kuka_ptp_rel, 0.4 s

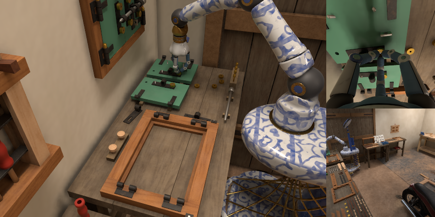R joints 28 41 7 81 -5 59 -163, 556 -215 865, 0 0 -100, -80 61 0, 7, tips 0 -12 146, 10 6 146, -10 6 147. Torso joints 464. Base. Camera 275 882 1557, 24 -73 -64, -95 -30 -1

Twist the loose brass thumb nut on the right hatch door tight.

PTP_REL {A1 -6.19, A2 0.44, A3 -9.97, A4 -0.34, A5 8.04, A6 -0.08, A7 31.99}
GRIP(7.7)
